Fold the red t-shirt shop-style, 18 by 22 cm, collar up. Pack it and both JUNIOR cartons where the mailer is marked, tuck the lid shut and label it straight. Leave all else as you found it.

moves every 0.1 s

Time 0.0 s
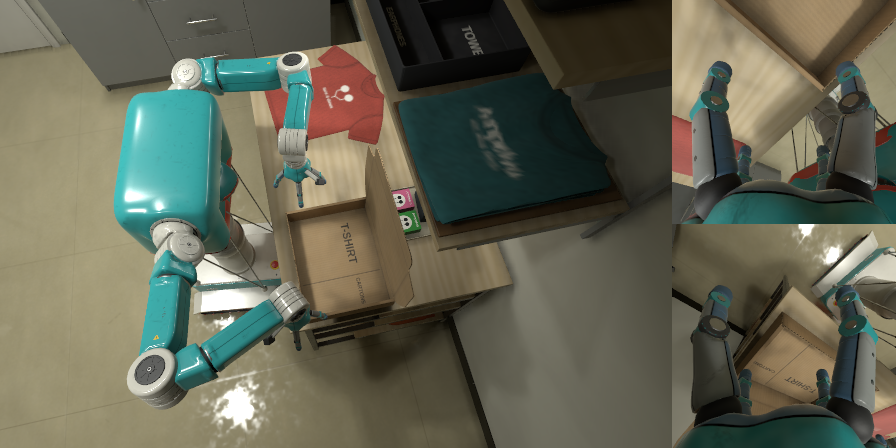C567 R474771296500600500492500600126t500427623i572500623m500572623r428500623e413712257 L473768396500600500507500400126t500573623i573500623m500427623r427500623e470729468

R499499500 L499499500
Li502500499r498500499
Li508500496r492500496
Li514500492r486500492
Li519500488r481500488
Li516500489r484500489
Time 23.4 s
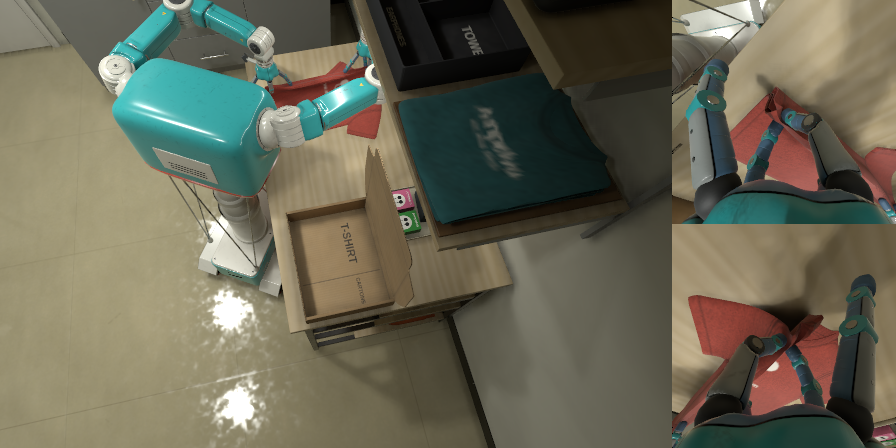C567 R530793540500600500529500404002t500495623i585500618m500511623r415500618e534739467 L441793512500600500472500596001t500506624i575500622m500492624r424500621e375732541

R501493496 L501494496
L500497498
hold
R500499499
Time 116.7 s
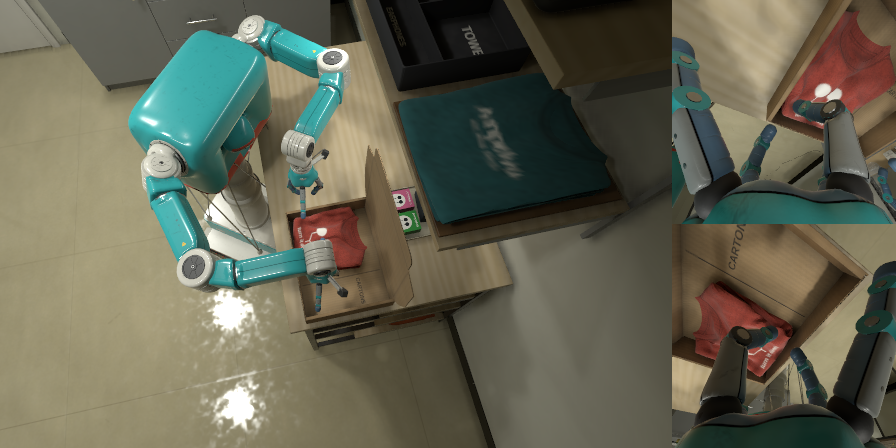C567 R490772327498599510400497506023t500483623i596500609m500519623r404500609e420734318 L477772391502599490600497496030t500522623i596500608m500478623r409500613e500724466

R503499500499506500500t500506500m500495500 L501498506501498501500
R504499500499509500500t500506500m500495500 L501497508501497500500
R505499501499511500500t500506500m500495500 L501497510501497500500
R506500501499513500500t500506500m500495500 L502497512501497500500
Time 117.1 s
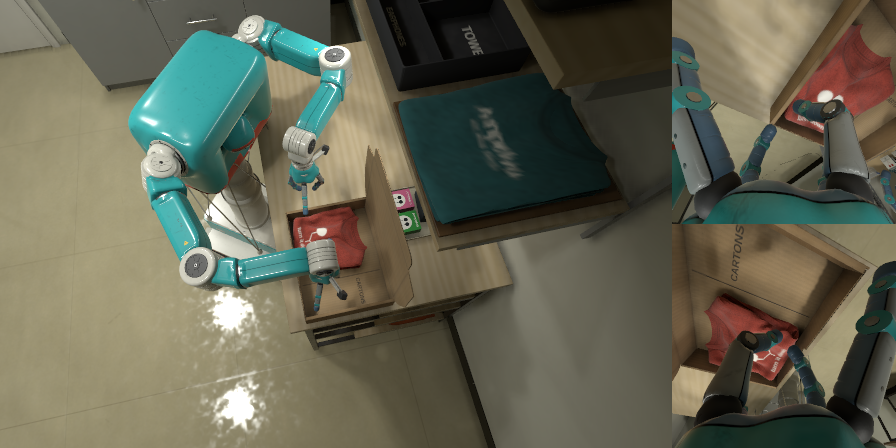C567 R492772327499600509402497521011t500489624i596500609m500514623r404500609e421734319 L478771395502600492600498500030t500522623i596500608m500478623r409500613e501723468

R507500501498514500500t500506500m500495500 L502497513502496501500
R507501501498515500500t500506500m500495500 L502497514502496501500
R507502500499516500500t500505500m500495500 L502497515502496500500
R506503500499517501500m500495500 L502497515502496500500
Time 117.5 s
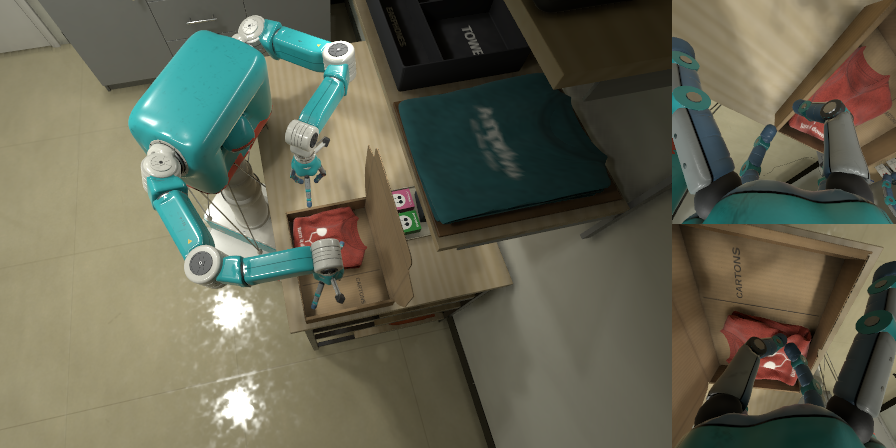C567 R495774327500600508410497543000t500496624i596500609m500509623r404500609e423734321 L479770401502600494600498506030t500522623i596500608m500478623r409500613e504723472

R506503501498517501500m500495500 L502497514502496501500
R505504501498517500500t500501499m500494499 L503497514502496501500
R504504501498516500500t500505497m500494496 L502497515502496501500
R504506501499516501500t500512492i497500503m500484489r502500502 L502497515502496500500
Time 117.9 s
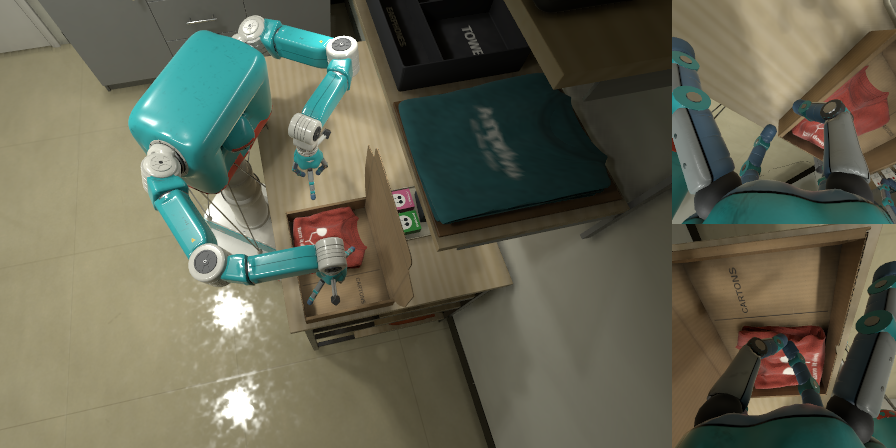C567 R498776327501600505424497564000t500496624i596500609m500506623r404500609e426735322 L480770407501600497599500512030t500522623i596500608m500478623r409500613e506722476

R504506501499517501500t500506496i495500504m500492495r507500506 L502497514502495500500
R503507500498517500500t500504498i495500504m500495498 L502497514502495501500
R502508500498516500500t500503498i495500504m500496498r505500504 L501497514502496501500
R502509501498516500500i495500504r502500501 L501498514501496500500
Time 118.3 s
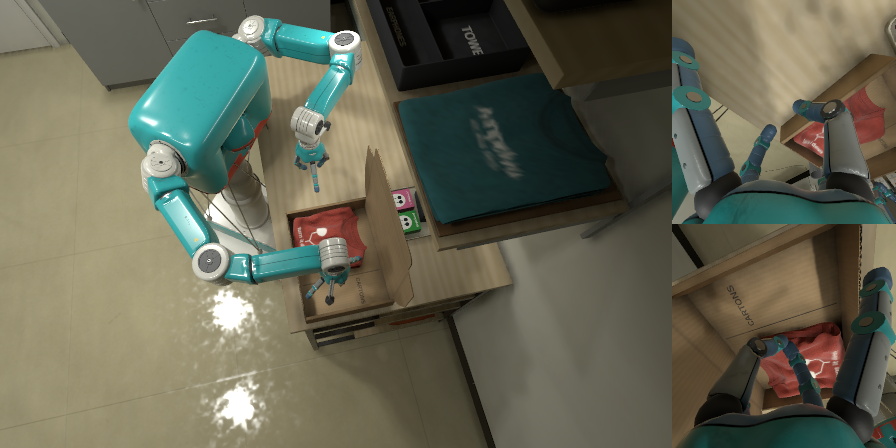C567 R500780327501600503442498582000t500497623i591500613m500507623r411500614e427736323 L481769413500600500598500519030t500522623i596500608m500478623r409500613e508721481

R502509501498516500500t500503498i495500504 L502498514500495500500
R501510501499516501500i496500502r498500499 L502497514500494500500
R500511501499516501500i499500501 L501497514500495500500
R499516501499515500500i499500500 L501498514500495500500
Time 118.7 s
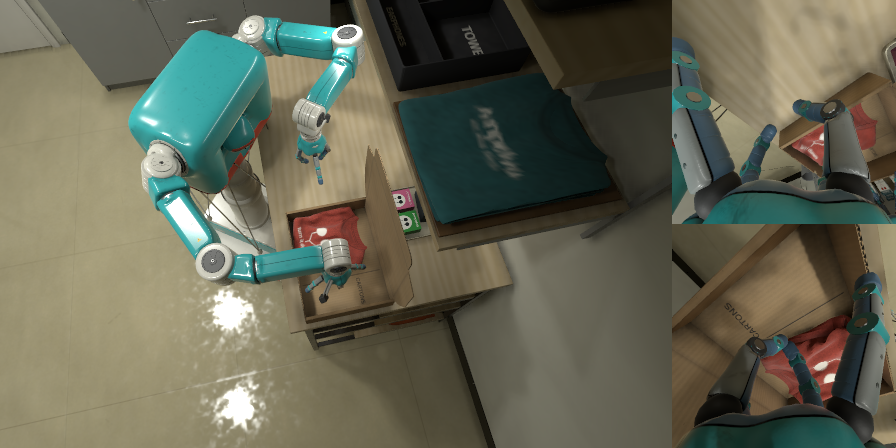C567 R500785327500600501464499593000t500496623i587500616m500506623r411500615e428738323 L483769419500600500596500527030t500522623i596500608m500478623r409500613e510721486

R499522502499512500500 L501498513500495500500
R499529502499509500500i500500499 L501498511500496500500
R499532503500507500500t500503498i501500500m500496497 L501498510500497500500
R498530503500505500500r501500500 L501498508501497500500
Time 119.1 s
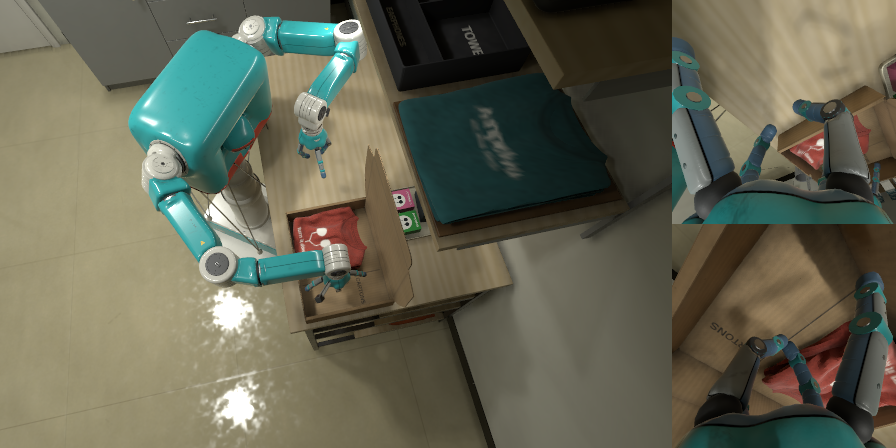C567 R500799328500600500477500597000t500496623i588500615m500506623r410500614e428745324 L483768424500600500595500532030t500522623i596500608m500478623r409500613e512721491

R499524502500504499500i499500501 L500498506
R499515502500503499500i501500499m500496498r501500501 L500498504500499500500
R499508501i503500498r503500502
R499502501i501500499r503500502 L499498501500499500500
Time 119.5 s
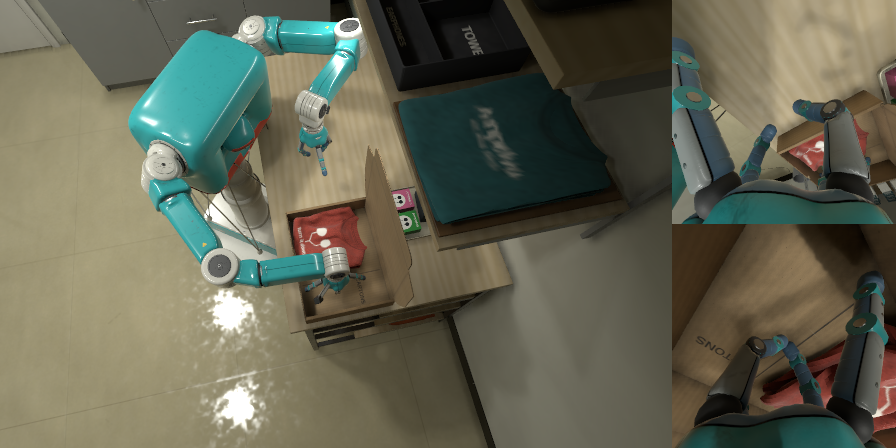C567 R500805329500600500480500598000t500497623i589500615m500507623r412500615e427748324 L484768425500600500594500534030t500522623i596500608m500478623r409500613e512720492

Rt500502498m500496498r501500501 L499499501
R499499500i499500500r501500500
Ri499500501
Rt500503499i495500503r502500501
Ri487500507m500496498r513500507
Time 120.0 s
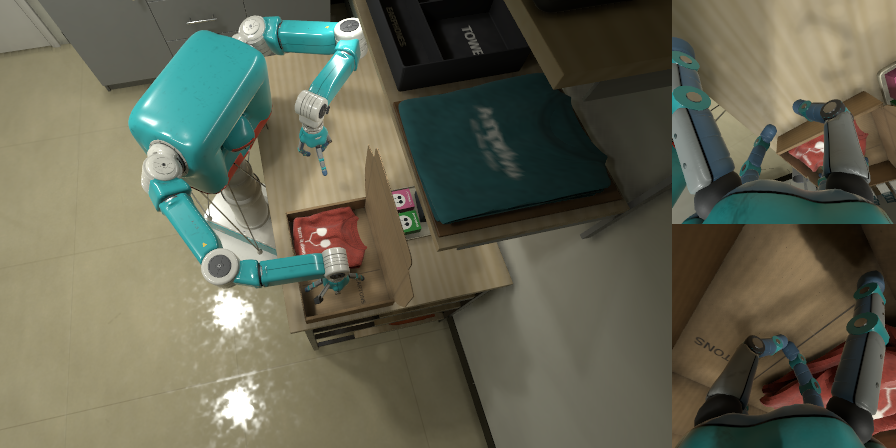C567 R500805329500600500480500598000t500496622i587500616m500507622r414500616e427749324 L484768425500600500594500534030t500522623i596500608m500478623r409500613e512720492

Rt500504499i489500506
Ri490500505m500495498r512500506
Ri494500503
hold
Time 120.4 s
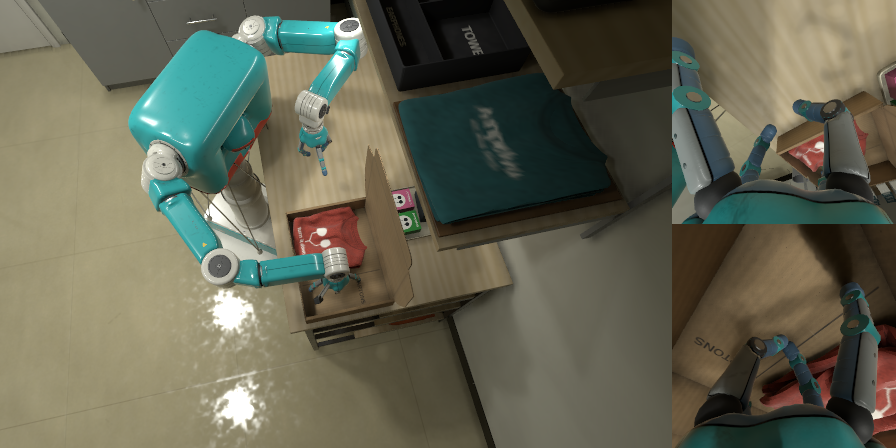C567 R500805329500600500480500598000t500497623i575500622m500507623r426500623e427749324 L484768425500600500594500534030t500522623i596500608m500478623r409500613e512720492

Rt500504498
hold
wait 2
R499498502
R499498503m500494497
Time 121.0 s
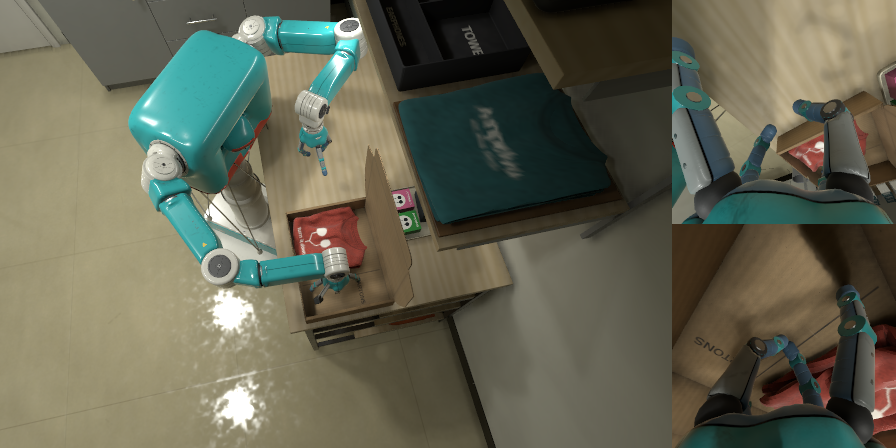C567 R500805329500600500480500598000t500497623i573500623m500507623r427500623e427749324 L484768425500600500594500534030t500522623i596500608m500478623r409500613e512720492

R498498506
R498499509
R497499510
R497499512
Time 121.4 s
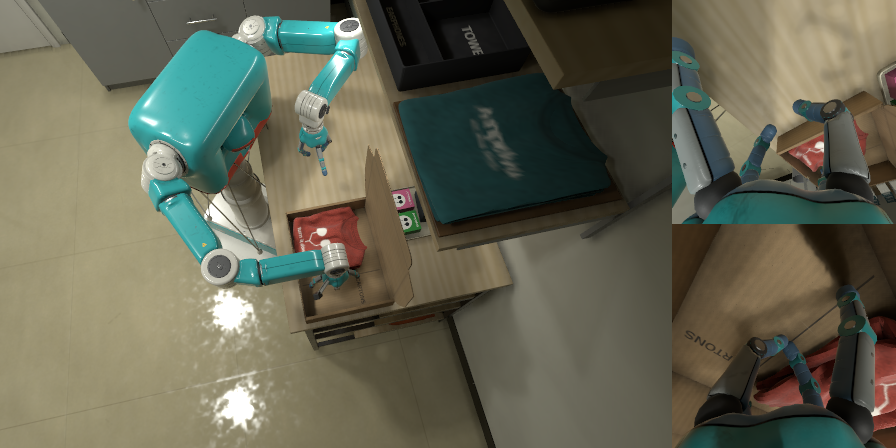C567 R499805332500600500480500598000t500497623i573500623m500507623r427500623e427749324 L484768425500600500594500534030t500522623i596500608m500478623r409500613e512720492

R497499512
R497499513
R497499513
R497498512
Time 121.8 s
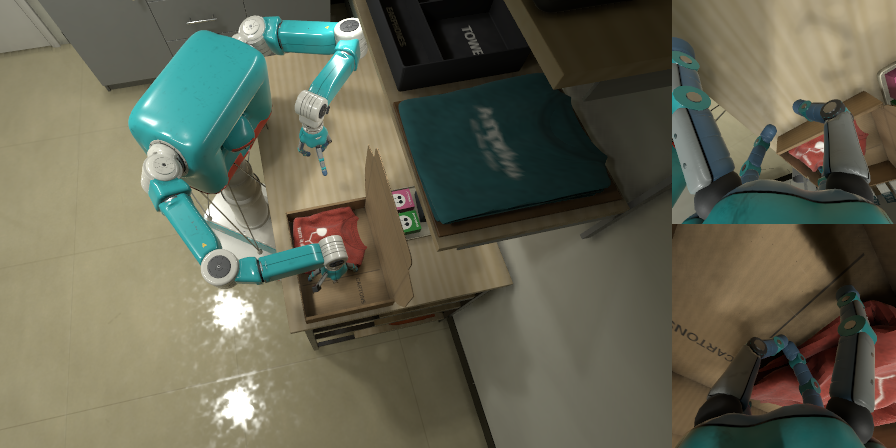C567 R498806337500600500480500598000t500497623i573500623m500507623r427500623e427749324 L484768425500600500594500534030t500522623i596500608m500478623r409500613e512720492

R498498512
R498499512
R498499512
R497499510
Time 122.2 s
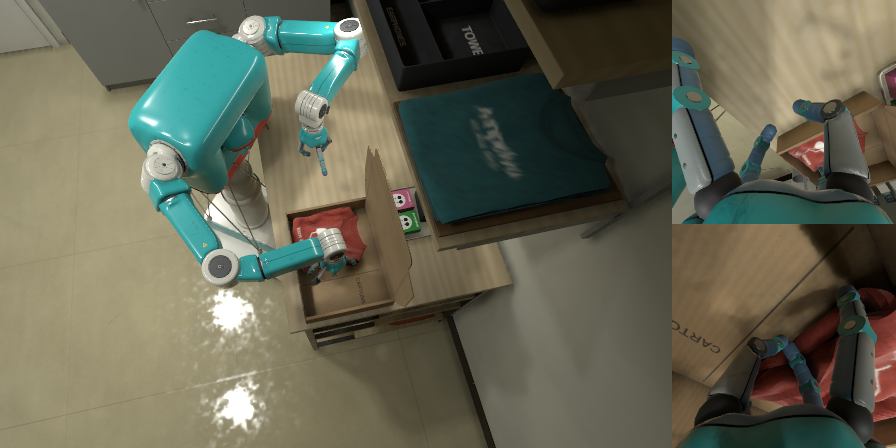C567 R498806342500600500480500598000t500497623i573500623m500507623r427500623e427750324 L484768425500600500594500534030t500522623i596500608m500478623r409500613e512720492

R498498507
R499498504
hold
R499499501
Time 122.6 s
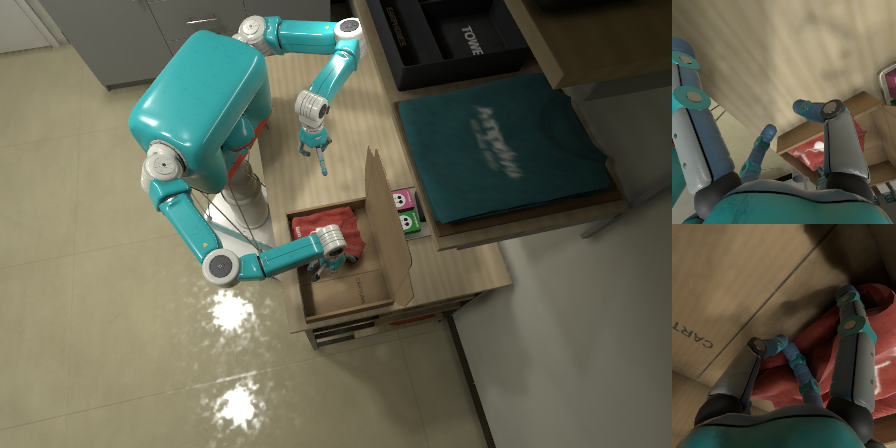C567 R497805344500600500480500598000t500497623i573500623m500506623r427500623e427750324 L484768425500600500594500534030t500522623i596500608m500478623r409500613e512720492

hold
hold
R500498496
R501498492
R502497487
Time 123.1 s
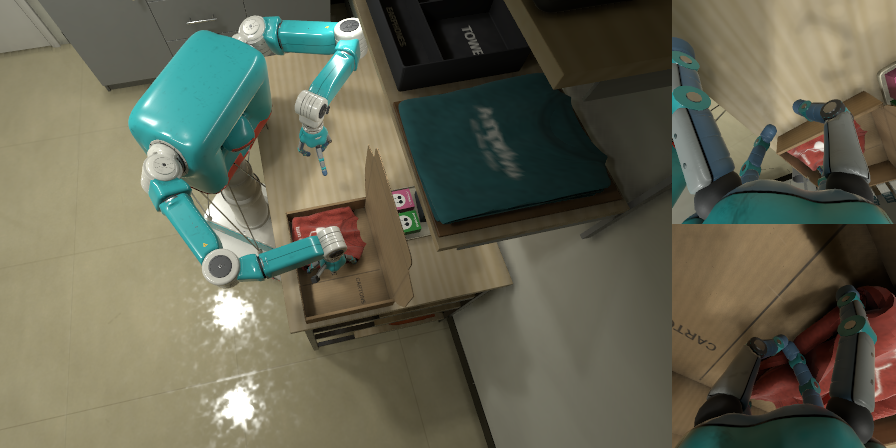C567 R498806343500600500480500598000t500497623i573500623m500506623r427500623e427750324 L484768425500600500594500534030t500522623i596500608m500478623r409500613e512720492

R502495485
R502492487
R501489490
R501484493
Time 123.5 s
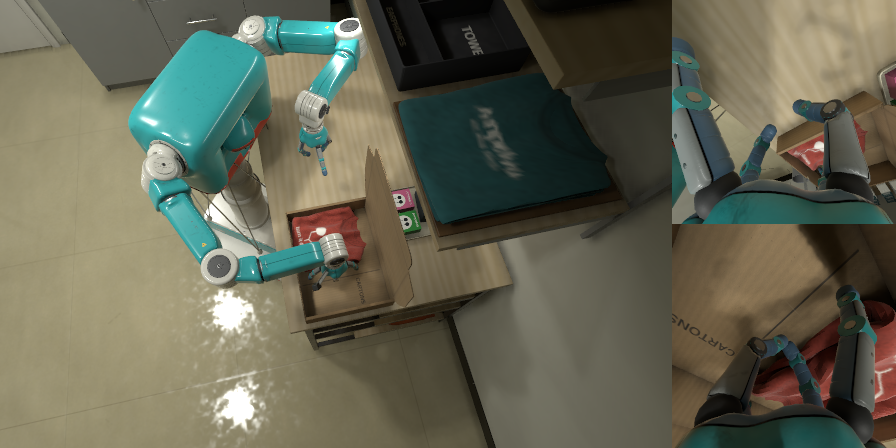C567 R499803337500600500480500598000t500497623i573500623m500506623r427500623e427748324 L484768425500600500594500534030t500522623i596500608m500478623r409500613e512720492

R501480495
R500481497
R499487498
R499492500
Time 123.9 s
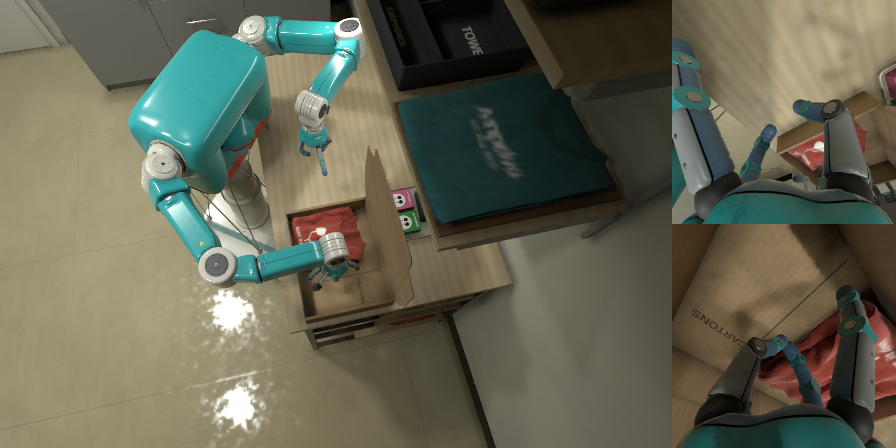C567 R499796335500600500480500598000t500497623i573500623m500506623r427500623e427745323 L484768425500600500594500534030t500522623i596500608m500478623r409500613e512720492

hold
hold
hold
Rt500499501i502500499m500500501r498500499
Rt500474508i511500495m500527508r489500495
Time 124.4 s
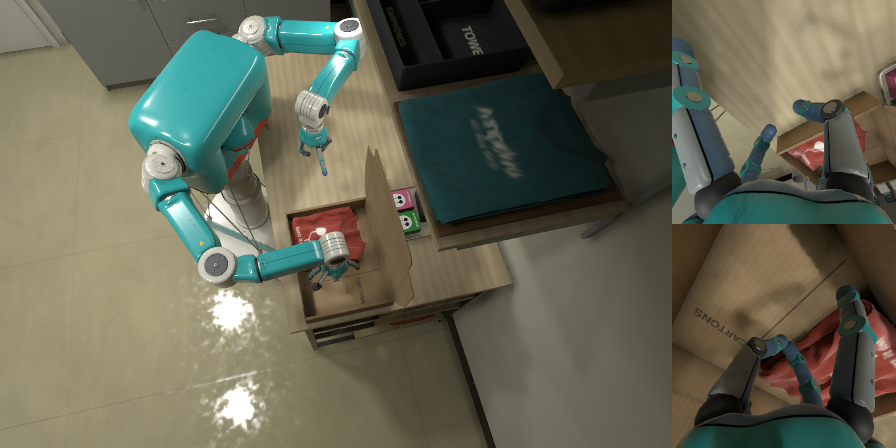C567 R499796335500600500480500598000t500496623i573500623m500507623r427500623e427744323 L484768425500600500594500534030t500522623i596500608m500478623r409500613e512720492

Rt500433502i522500486m500562502r478500486
Rt500410481i527500479m500584485r472500479
Rt500426473i522500481m500578470r476500480
Rt500457473i515500485m500546476r486500487
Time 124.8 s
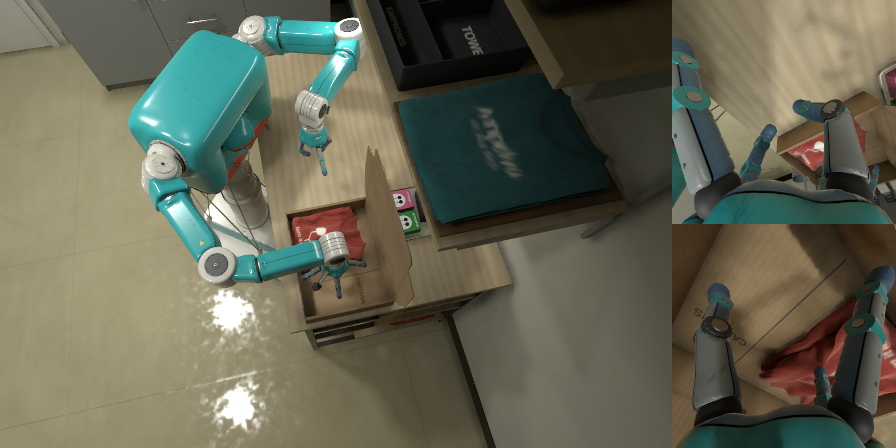C567 R499796335500600500480500598126t500414616i596500609m500580620r402500606e427744323 L484768425500600500594500534030t500522623i596500608m500478623r409500613e512720492

Rt500481483m500525480r493500493
Rm500510489
hold
hold
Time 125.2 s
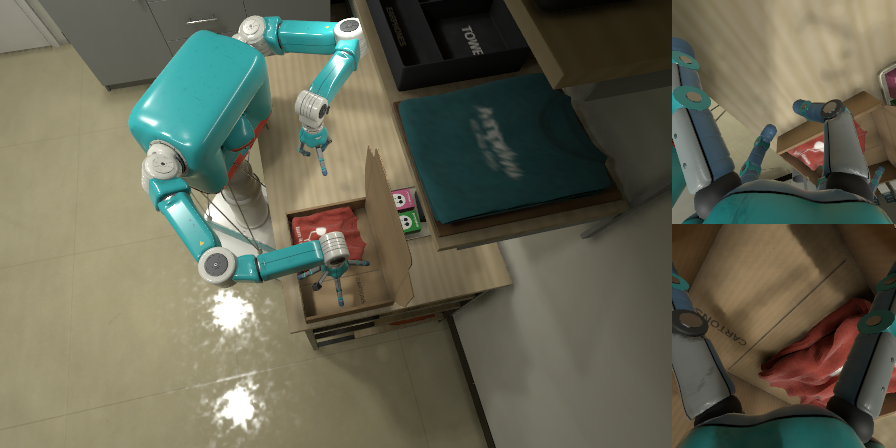C567 R499796335500600500480500598126t500396601i603500602m500603601r396500600e427744323 L484768425500600500594500534030t500522623i596500608m500478623r409500613e512720492

R499498501500499500500
R499496503500498500500
R498493507500495500500
R496491510500492500500
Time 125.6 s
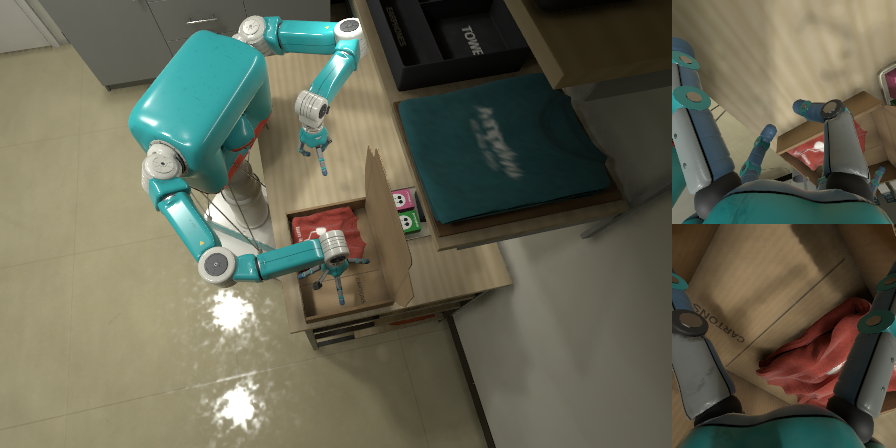C567 R499795337500600500476500597126t500396600i603500602m500602602r396500600e427744323 L484768425500600500594500534030t500522623i596500608m500478623r409500613e512720492

R495490513500489500500
R495490516500487500500
R495491519500486500500
R494492520500485500500
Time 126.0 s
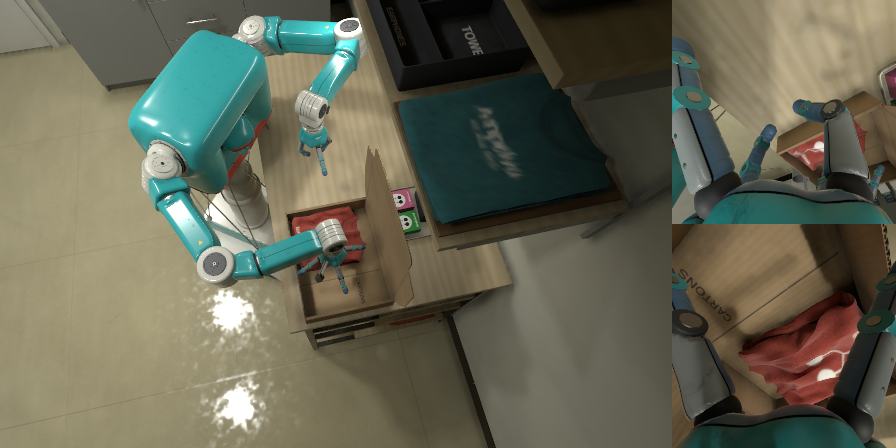C567 R497791343500600500459500591126t500395600i603500602m500602602r396500600e427742323 L484768425500600500594500534030t500522623i596500608m500478623r409500613e512720492

R494493520500485500500
R494495520500485500500
R494498522501484500500
R493500523501484500500
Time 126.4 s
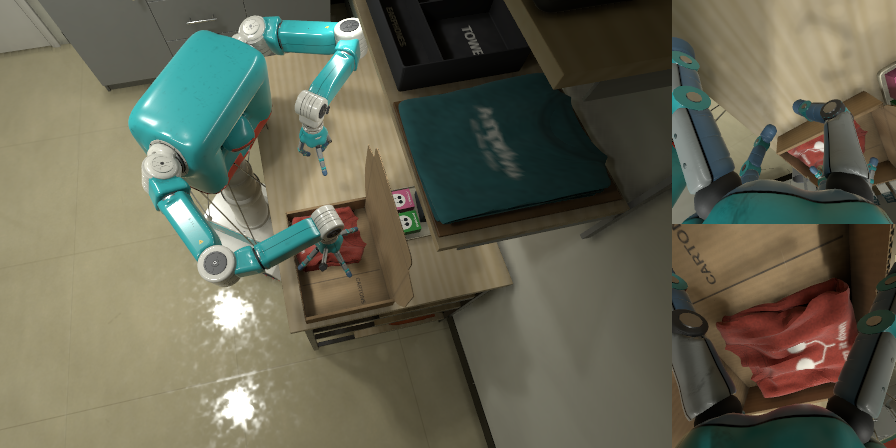C567 R495790352500600500439500579126t500395599i603500602m500602602r396500600e428742324 L484768425500600500594500534030t500522623i596500608m500478623r409500613e512720492

R492502524500485500500
R492504524500485500500
R494507521500485500500
R495510517500486500500
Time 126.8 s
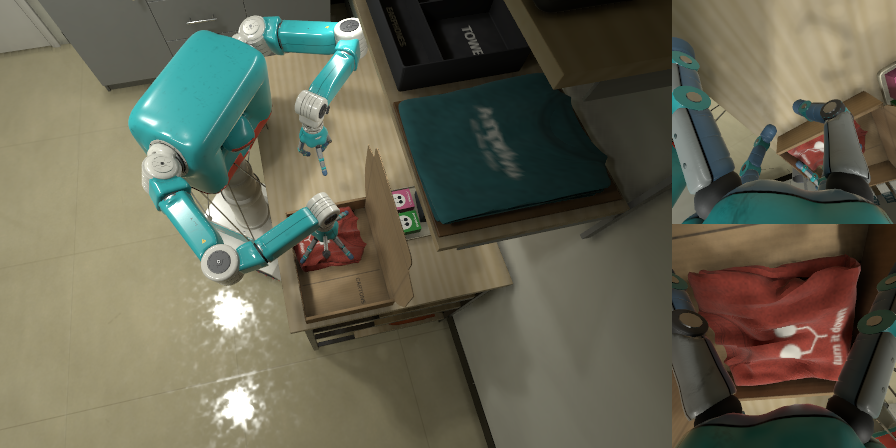C567 R492792362500600500422500563126t500395599i603500602m500602602r396500600e429744325 L484768425500600500594500534030t500522623i596500608m500478623r409500613e512720492

R496517512500491500500
R497524507500496500500
R498528503
R499527502
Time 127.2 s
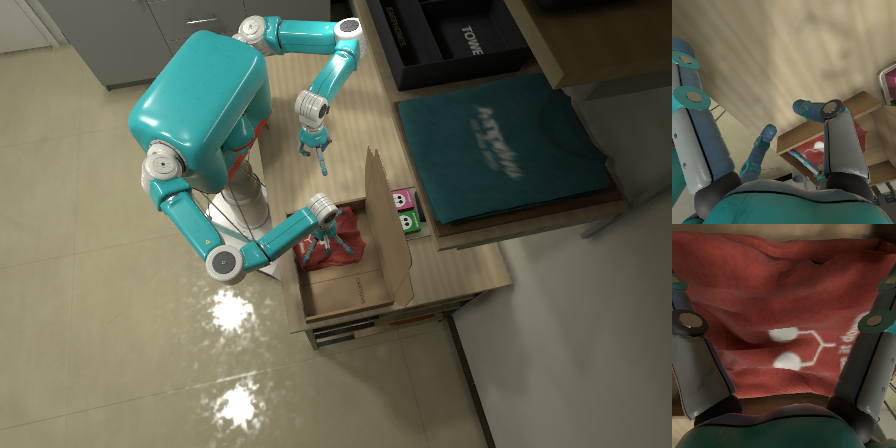C567 R491802366500600500417500555126t500395599i603500601m500602602r396500600e430749326 L484768425500600500594500534030t500522623i596500608m500478623r409500613e512720492

R499520501500500500500
R499512501
hold
R500501500m500504495
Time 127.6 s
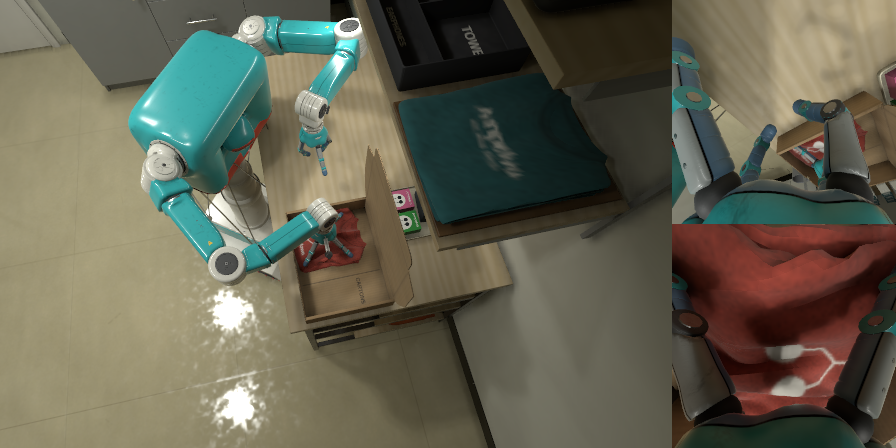C567 R491809366500600500417500555126t500395599i604500601m500602602r396500600e430752327 L484768425500600500594500534030t500522623i596500608m500478623r409500613e512720492

R500499500i502500497
Rm500504495r498500498
Rm500504495
Ri503500496r498500497
Ri503500497r497500496
Ri502500497r498500497
R500500500m500504494r499500498
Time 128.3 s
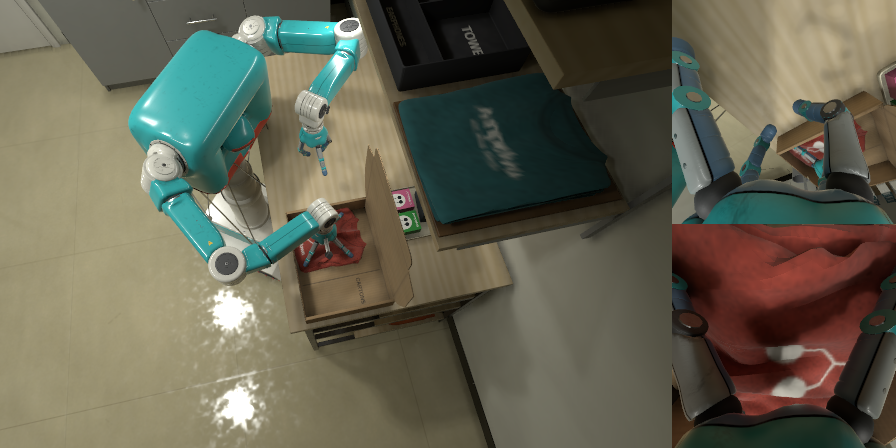C567 R491809366500600500417500555126t500395599i604500601m500604600r396500600e430752327 L484768425500600500594500534030t500522623i596500608m500478623r409500613e512720492

R501500499
R502500499m500504494
R503500498
R503499498i503500496r497500496
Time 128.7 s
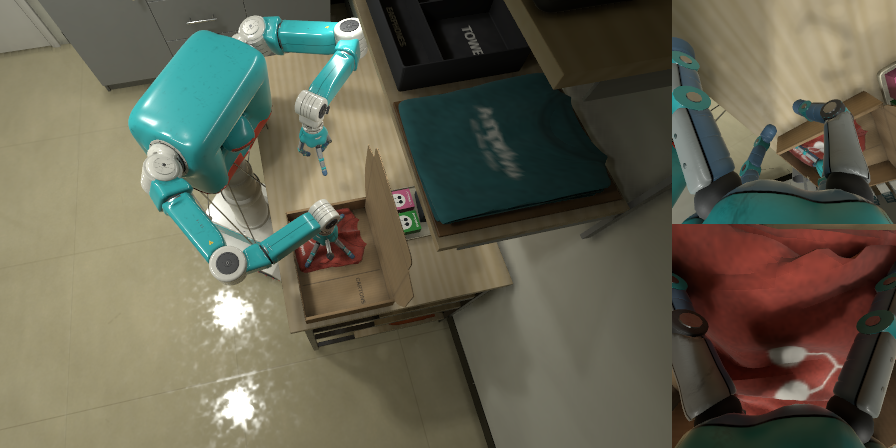C567 R492809365500600500417500556126t500395599i603500602m500605599r397500602e430753327 L484768425500600500594500534030t500522623i596500608m500478623r409500613e512720492

R503499498
R504499498i504500495r496500495
R504499497i503500496r497500496
R504499497i502500497r498500497
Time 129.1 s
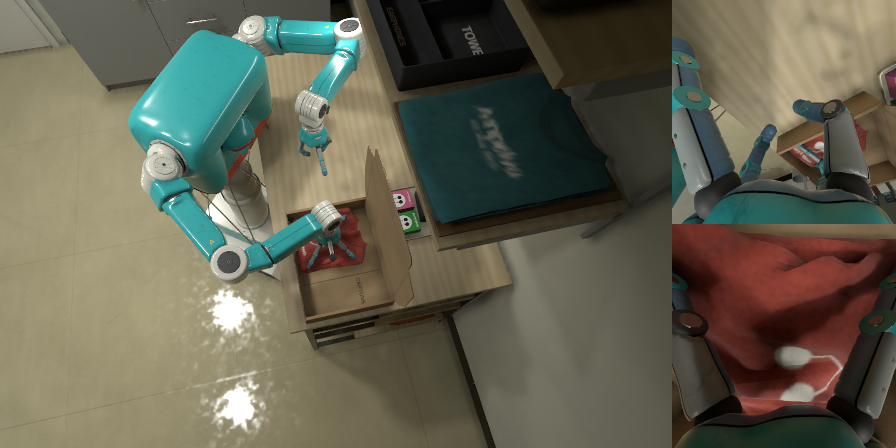C567 R494809364500600500417500555126t500395599i604500600m500605599r396500600e431752328 L484768425500600500594500534030t500522623i596500608m500478623r409500613e512720492

R503499498
R503499498m500504494
Rr498500497
R501498499t500499499
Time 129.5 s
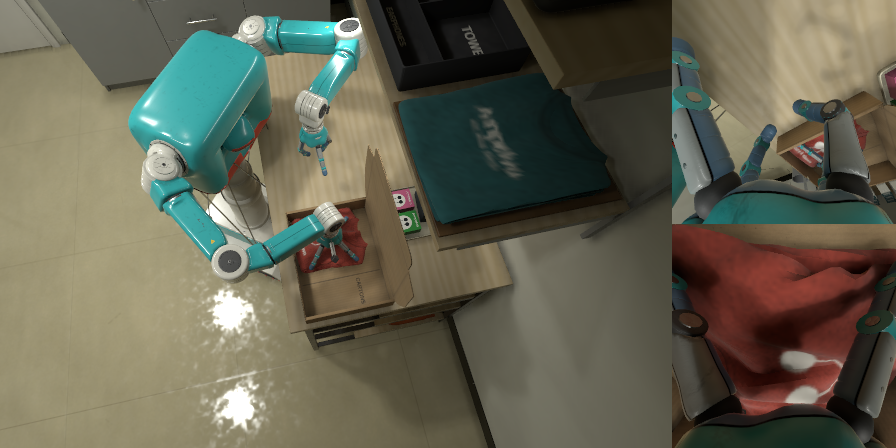C567 R495809363500600500417500555126t500395599i602500602m500605599r398500602e432752328 L484768425500600500594500534030t500522623i596500608m500478623r409500613e512720492

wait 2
Rt500499498m500502498
Rm500501499
Rm500501499
Rt500499499
Rm500502497
hold
R499500500m500502496
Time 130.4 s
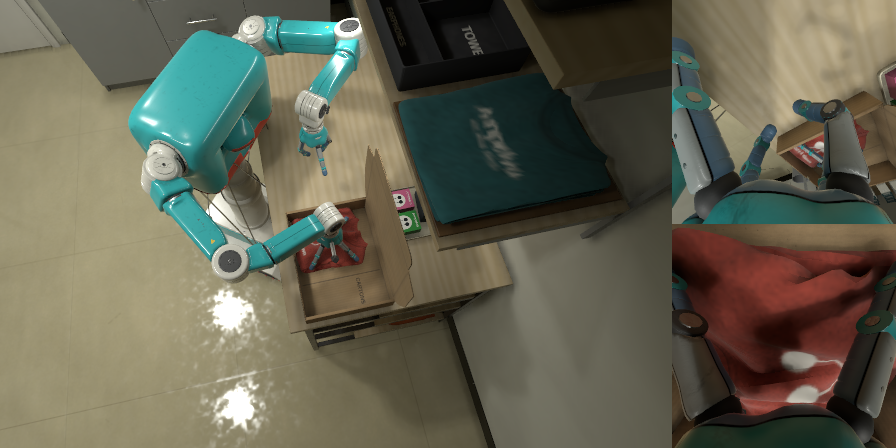C567 R496809363500600500417500556126t500396600i602500602m500604600r398500602e432752328 L484768425500600500594500534030t500522623i596500608m500478623r409500613e512720492

Rm500502497
R500501501m500503496
R500502501
R499503500m500503496
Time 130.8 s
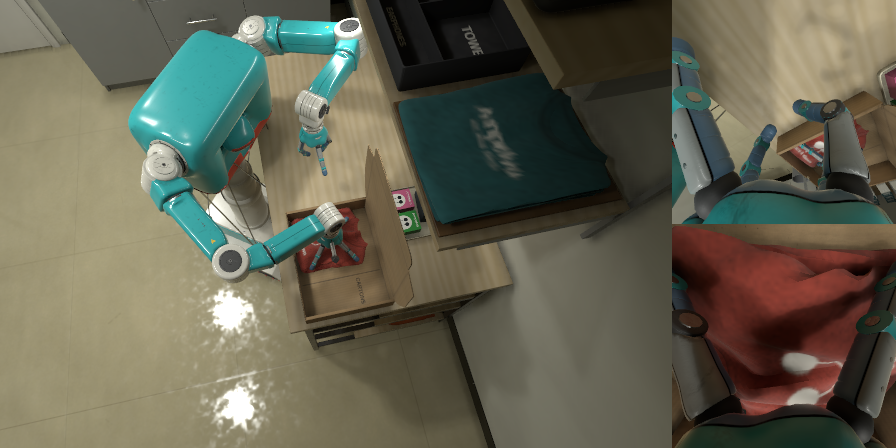C567 R496810363500600500417500556126t500396600i602500602m500604600r398500602e432753328 L484768425500600500594500534030t500522623i596500608m500478623r409500613e512720492

R499502500m500503496
Rt500499499r496500495
R500501500i504500496r496500495
R501501499i504500494r496500494
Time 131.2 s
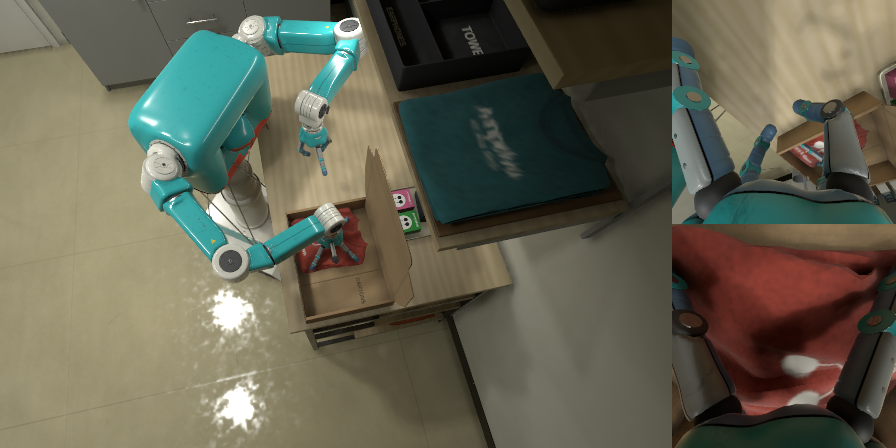C567 R496810363500600500417500556126t500396600i604500601m500605599r396500600e432753328 L484768425500600500594500534030t500522623i596500608m500478623r409500613e512720492

R502501498t500499498r496500495
R503501498i502500497
R504500497t500499498i501500499m500503496r499500498
R504500497
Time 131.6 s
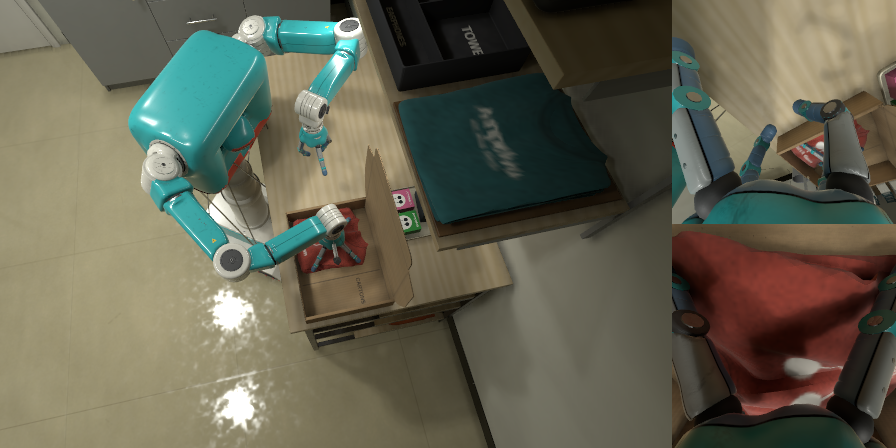C567 R497810362500600500417500555126t500396600i604500601m500605599r396500600e432753329 L484768425500600500594500534030t500522623i596500608m500478623r409500613e512720492

R503500497t500498497r499500498
R503500497
hold
Rt500498497
hold
Rt500498497r497500496
Rr496500495
hold
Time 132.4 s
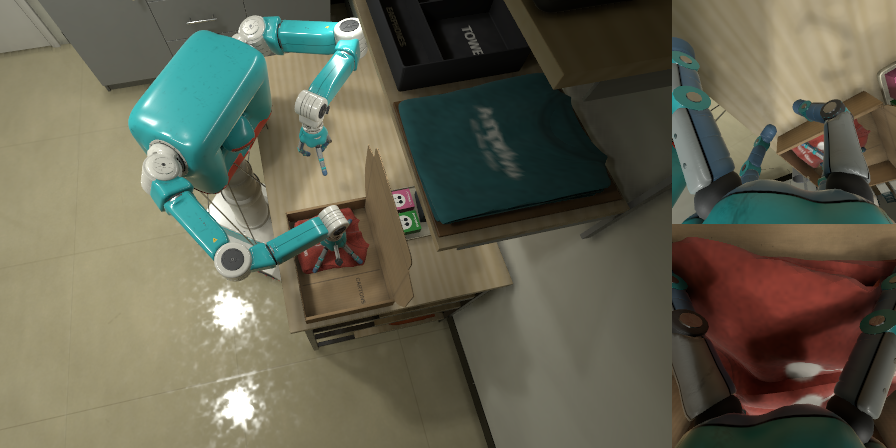C567 R498810361500600501417500555126t500395599i604500600m500605599r397500601e433753330 L484768425500600500594500534030t500522623i596500608m500478623r409500613e512720492

Rr497500496
Rm500503495r498500498
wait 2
Rr498500498
R500498499
R500491499
R499483500
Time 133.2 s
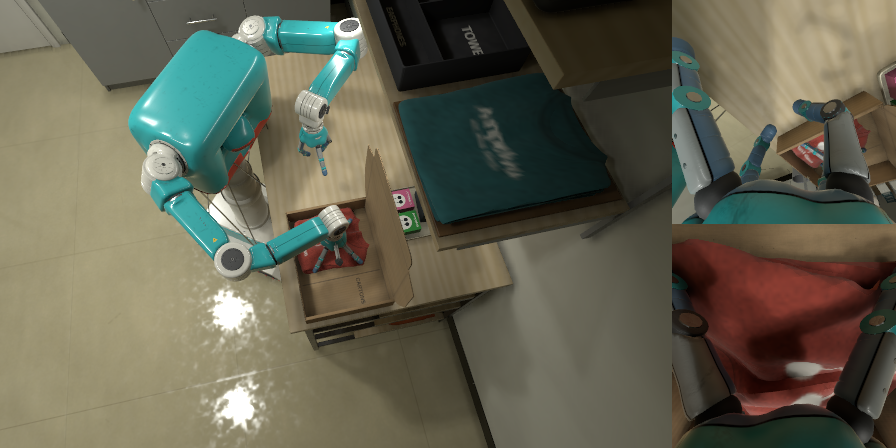C567 R499809361500600500417500556126t500395599i604500600m500605599r396500600e433752329 L484768425500600500594500534030t500522623i596500608m500478623r409500613e512720492

R499475501t500500499m500503496
R498470502t500500499m500501499
R494469506t500500499
R491472510
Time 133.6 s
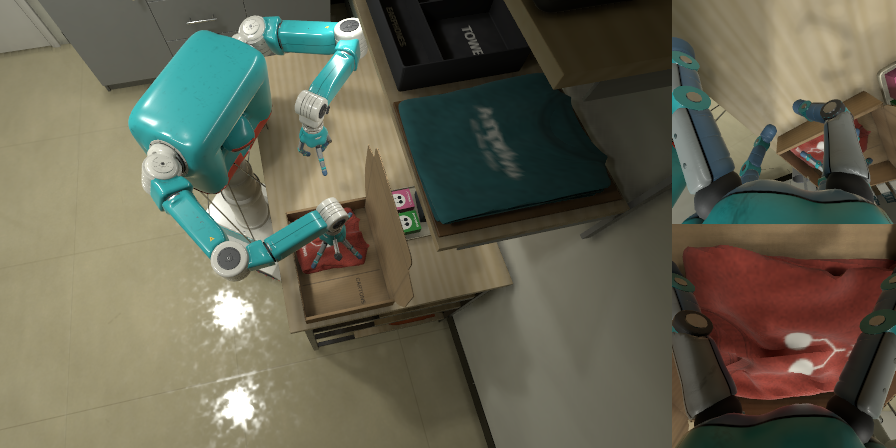C567 R497798362500600500417500555126t500398603i604500600m500604601r396500600e433747328 L484768425500600500594500534030t500522623i596500608m500478623r409500613e512720492

R490479511t500497496m500501498
R492486509
R495493505
hold
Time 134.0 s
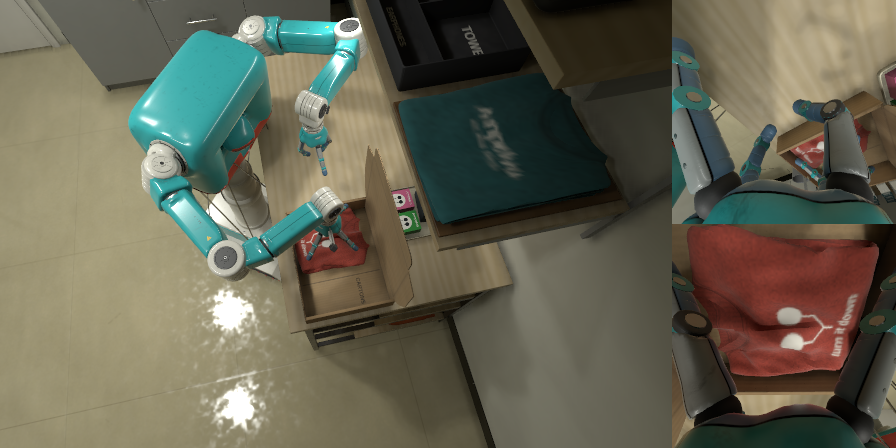C567 R494792366500600500417500555126t500397602i604500600m500602602r396500600e433744327 L484768425500600500594500534030t500522623i596500608m500478623r409500613e512720492

hold
Rt500501501i498500503m500500501r502500503
Rt500516515i491500510m500494507r510500510
Rt500523519i489500511m500489511r511500511
Rt500518514i489500510m500489510r511500510
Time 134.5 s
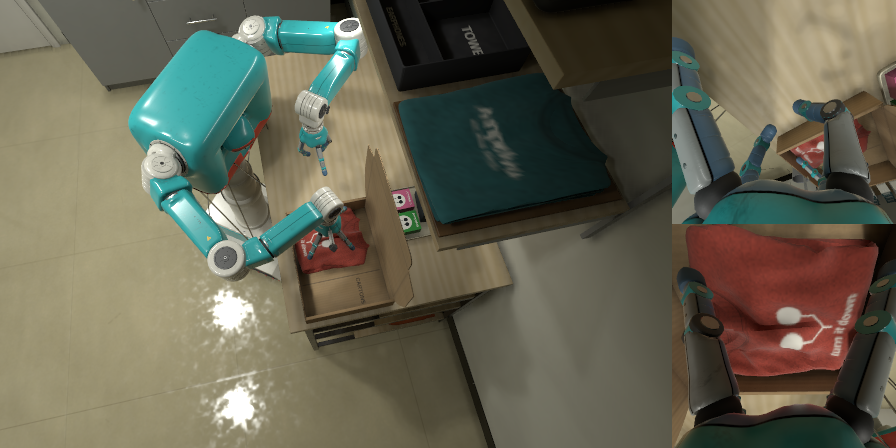C567 R494792366500600500417500555126t500413616i596500608m500596609r404500609e432744327 L484768425500600500594500534030t500522623i596500608m500478623r409500613e512720492

Rt500522513i488500510m500488510r512500510
R499498501t500522510i488500509m500488509r512500509
Rt500523509i487500508m500487508r511500507
Rt500528507i487500508m500487508r505500504
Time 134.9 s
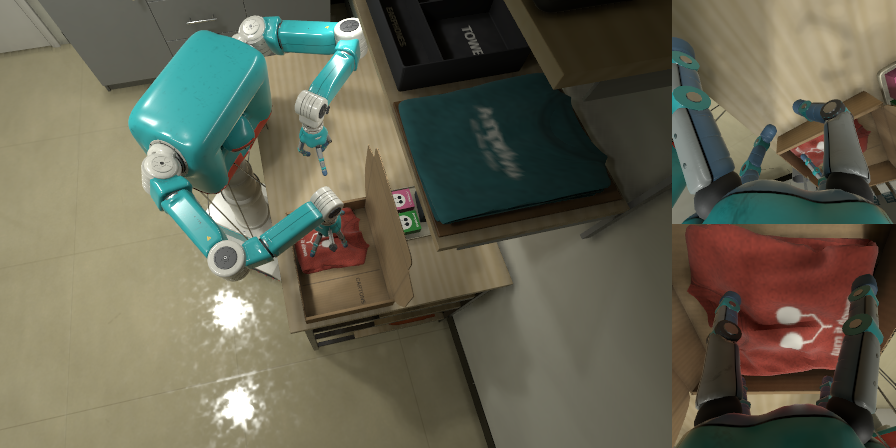C567 R494792366500600500417500555126t500438628i583500619m500582620r417500618e433744327 L484768425500600500594500534030t500522623i596500608m500478623r409500613e512720492

Rt500530503i487500507m500487507r503500502
Rt500528501i486500506m500486506r504500502
Rt500527498i486500506m500486506r502500501
Rt500526495i486500505m500486505
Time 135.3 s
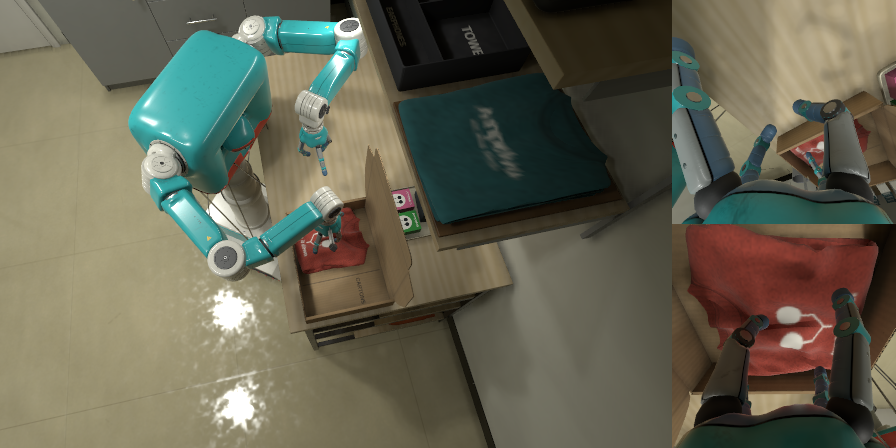C567 R494792366500600500417500555081t500472630i568500626m500567627r420500620e433744327 L484768425500600500594500534030t500522623i596500608m500478623r409500613e512720492

Rt500526492i486500504m500485504r502500500
Rt500525488i485500503m500485503
Rt500524485i485500503m500485503
Rt500522482i485500502m500485502
